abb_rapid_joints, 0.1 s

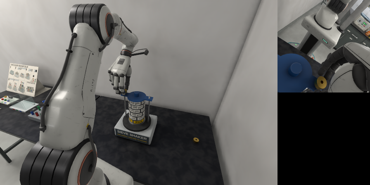R joints -17 35 73 -45 138 139, 540 154 307, -1 1 -100, -100 -8 1, 37, tips 21 37 177, 34 95 178, 9 95 178, -14 57 94, -30 56 85. Torso joints 583. Base. Camera -13 -227 671, 77 39 -50, 45 -89 0
MoveAbsJ [-16.6,35.1,73.2,-44.7,138.4,138.7], vmax, fine, tool0;
g_MoveTo 36.9;
Set_thumb [21.4,37.2,176.9];
Set_index [33.7,95.3,177.6];
Set_middle [8.9,95.3,178.2];
Set_ring [-14.2,57.1,93.7];
Set_little [-29.9,55.8,84.9];
Set_torso [583.1];
Set_base [0.0,0.0,0.0];

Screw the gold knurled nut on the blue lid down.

MoveAbsJ [-22.2,34.4,74.6,-57.8,138.4,119.1], vmax, fine, tool0;
g_MoveTo 36.6;
Set_thumb [21.1,36.8,177.1];
Set_index [34.0,95.1,177.6];
Set_ring [-14.3,57.3,93.9];
Set_little [-29.5,55.8,85.0];
Set_base [0.0,0.1,0.0];
